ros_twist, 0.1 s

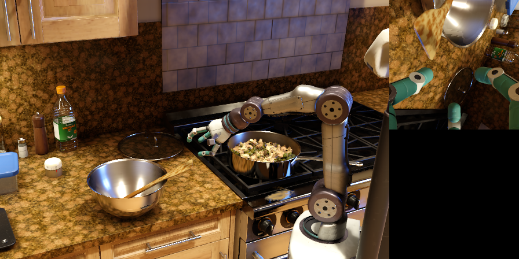R 477 -29 236, 76 -6 -65, 54 -49 68, 50, tips 0 -32 123, 27 16 123, -27 16 123. Camera 57 1239 869, 30 -87 -40, -94 -33 2

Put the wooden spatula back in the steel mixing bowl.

twist: {linear: {x: -0.027, y: 0.034, z: -0.022}, angular: {x: -0.50, y: -0.14, z: 0.47}}
gripper: {position: 0.051}
thumb: {thumb_x: 0.000, thumb_y: 0.000, thumb_z: 0.000}
index: {index_x: 0.000, index_y: 0.000, index_z: 0.000}
middle: {middle_x: 0.000, middle_y: 0.000, middle_z: 0.000}
